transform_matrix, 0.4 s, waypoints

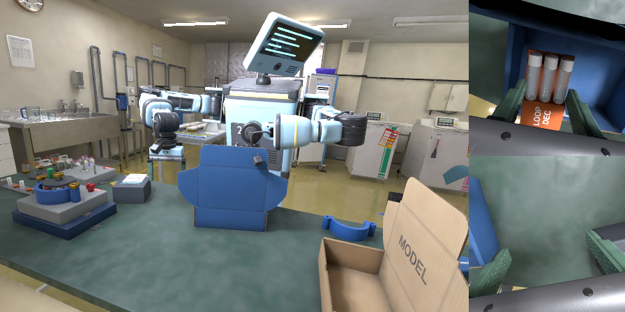R 484 -235 131, 0 -1 -100, 41 -91 1, 102. L 423 60 123, 0 0 -100, 30 -95 0, 54. Base. Camera 1143 241 449, -91 -30 -27, -33 94 6
right matrix: 0.912 0.409 0.004 0.484 0.409 -0.912 -0.007 -0.235 0.001 0.008 -1.000 0.131; gripper: 0.102
left matrix: 0.955 0.297 -0.004 0.423 0.297 -0.955 0.003 0.060 -0.003 -0.004 -1.000 0.123; gripper: 0.054
base: 0.000 0.000 0.000

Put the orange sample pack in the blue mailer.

right matrix: 0.862 0.507 0.006 0.471 0.507 -0.862 -0.007 -0.283 0.001 0.009 -1.000 0.127
left matrix: 0.955 0.296 -0.001 0.423 0.296 -0.955 0.000 0.062 -0.001 0.000 -1.000 0.089; gripper: 0.052
